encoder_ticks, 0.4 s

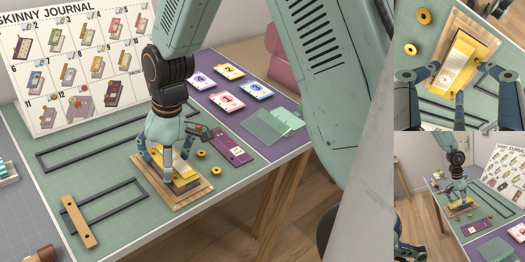R joints 2 29 119 1 24 -93, 406 -15 40, 0 0 -100, -1 100 0, 78, tips 0 -49 147, 39 24 147, -39 23 147. Torso joints 274. Base. Camera -40 278 582, 59 -50 -64, -59 -80 7
2071,2382,3397,2058,2325,986,78,0,-49,147,39,24,147,-39,23,147,274,0,0,2048

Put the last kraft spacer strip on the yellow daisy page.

2071,2382,3397,2057,2325,987,90,0,-54,147,46,26,147,-46,27,147,274,0,0,2048
